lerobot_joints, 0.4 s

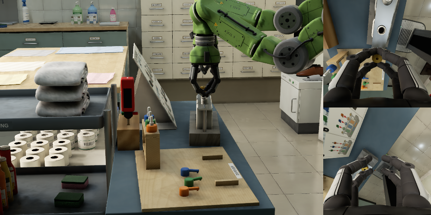R joints 18 -30 85 52 128 137 -111, 440 -317 196, 0 0 -100, -76 -65 0, 20, tips 18 -18 146, 18 18 146, -18 18 146, -18 -18 146. L joints -29 -1 37 82 105 165 144, 441 -5 180, 0 0 -100, -99 -16 0, 0, tips 19 5 146, 18 -5 145, -18 -5 145, -18 5 145. Torso joints 796. Base. Camera 433 1471 519, 9 -96 -26, -100 -9 -1
{"right_j1.pos": 18.2, "right_j2.pos": -29.9, "right_j3.pos": 85.1, "right_j4.pos": 52.5, "right_j5.pos": 127.9, "right_j6.pos": 137.1, "right_j7.pos": -110.9, "right_grip.pos": 16, "right_thumb_x.pos": 18.4, "right_thumb_y.pos": -17.8, "right_thumb_z.pos": 146.3, "right_index_x.pos": 18.4, "right_index_y.pos": 17.9, "right_index_z.pos": 146.5, "right_middle_x.pos": -18.4, "right_middle_y.pos": 17.9, "right_middle_z.pos": 146.5, "right_ring_x.pos": -18.4, "right_ring_y.pos": -17.9, "right_ring_z.pos": 146.5, "left_j1.pos": -29.4, "left_j2.pos": -0.5, "left_j3.pos": 36.7, "left_j4.pos": 82.0, "left_j5.pos": 104.7, "left_j6.pos": 164.8, "left_j7.pos": 143.6, "left_grip.pos": 0, "left_thumb_x.pos": 18.9, "left_thumb_y.pos": 5.4, "left_thumb_z.pos": 145.6, "left_index_x.pos": 18.4, "left_index_y.pos": -4.8, "left_index_z.pos": 145.5, "left_middle_x.pos": -18.4, "left_middle_y.pos": -5.2, "left_middle_z.pos": 145.2, "left_ring_x.pos": -18.4, "left_ring_y.pos": 5.2, "left_ring_z.pos": 145.1, "t1.pos": 795.6, "forward.pos": 0.0, "left.pos": 0.0, "turn_left.pos": 0.0}

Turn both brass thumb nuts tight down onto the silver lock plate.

{"right_j1.pos": 11.3, "right_j2.pos": -32.7, "right_j3.pos": 88.5, "right_j4.pos": 52.5, "right_j5.pos": 126.5, "right_j6.pos": 139.1, "right_j7.pos": -155.9, "right_grip.pos": 16, "right_thumb_x.pos": 18.4, "right_thumb_y.pos": -18.1, "right_thumb_z.pos": 146.1, "right_index_x.pos": 18.4, "right_index_y.pos": 18.2, "right_index_z.pos": 146.6, "right_middle_x.pos": -18.4, "right_middle_y.pos": 18.2, "right_middle_z.pos": 146.6, "right_ring_x.pos": -18.4, "right_ring_y.pos": -18.2, "right_ring_z.pos": 146.6, "left_j1.pos": -30.2, "left_j2.pos": -0.4, "left_j3.pos": 35.7, "left_j4.pos": 81.0, "left_j5.pos": 112.1, "left_j6.pos": 157.3, "left_j7.pos": 157.5, "left_grip.pos": 0, "left_thumb_x.pos": 18.8, "left_thumb_y.pos": -9.2, "left_thumb_z.pos": 137.8, "left_index_x.pos": 18.4, "left_index_y.pos": 17.1, "left_index_z.pos": 132.6, "left_middle_x.pos": -18.4, "left_middle_y.pos": 16.5, "left_middle_z.pos": 133.3, "left_ring_x.pos": -18.4, "left_ring_y.pos": -15.7, "left_ring_z.pos": 133.2, "t1.pos": 793.7, "forward.pos": 0.0, "left.pos": 0.0, "turn_left.pos": 0.0}
